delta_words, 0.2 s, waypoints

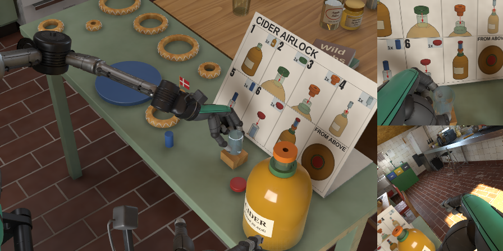R 40 679 479, 28 44 85, 95 0 -31, 96, tips 15 -12 123, 21 106 124, 4 106 125, -13 107 122, -28 104 102. L 110 1000 987, 46 78 -42, -69 1 -72, 17, tips 15 -25 124, 15 -70 125, 6 -43 70, -10 -40 63, -21 -39 57. Camera 1061, 0 69 72, 100 0 0

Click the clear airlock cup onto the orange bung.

R right 0 L right 1 up 33 near 3 tipaway 0 close 15t506455477i509546475m500500498r500500499l501499499
